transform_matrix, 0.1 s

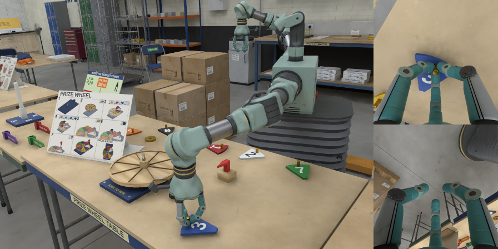R 383 -486 1130, 0 0 -100, 15 99 0, 30, tips 0 -23 147, 20 12 147, -20 12 147. L 226 805 830, 0 0 -100, 83 -55 0, 5, tips 0 11 145, 9 -6 145, -8 -5 145. Base. Camera -96 1484 1404, 39 -85 -35, -92 -39 -6
right matrix: -0.988 0.154 -0.002 0.383 0.154 0.988 0.003 -0.486 0.003 0.003 -1.000 1.130; gripper: 0.030; thumb: 0.000 -0.023 0.147; index: 0.020 0.012 0.147; middle: -0.020 0.012 0.147
left matrix: 0.555 0.832 -0.003 0.226 0.832 -0.555 -0.001 0.805 -0.002 -0.002 -1.000 0.830; gripper: 0.005; thumb: 0.000 0.011 0.145; index: 0.009 -0.006 0.145; middle: -0.008 -0.005 0.145
base: 0.000 0.000 0.000

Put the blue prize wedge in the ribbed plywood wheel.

right matrix: -0.988 0.154 -0.002 0.383 0.153 0.988 0.004 -0.486 0.003 0.003 -1.000 1.130; gripper: 0.031; index: 0.020 0.011 0.147; middle: -0.020 0.011 0.147
left matrix: 0.417 0.909 0.005 0.227 0.909 -0.417 0.001 0.803 0.003 0.004 -1.000 0.853; gripper: 0.019; thumb: 0.000 -0.011 0.131; index: -0.018 0.011 0.122; middle: 0.019 0.010 0.123
